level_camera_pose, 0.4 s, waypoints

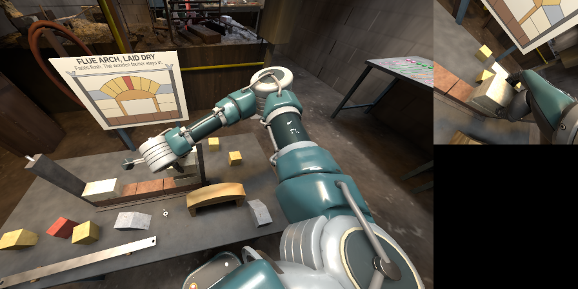R -140 473 321, 17 98 4, -19 0 98, 51, tips 15 14 125, 24 79 126, 6 79 125, -10 43 56, -22 42 51. Base. Camera 682, 0 75 66, 100 0 0
R465618330517598504481500598051t500500500i500500500m500500500r500500500l500500500 B500500500

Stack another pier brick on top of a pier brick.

R465619330517598504481500598036t504540488i497478495m499479494l501499501
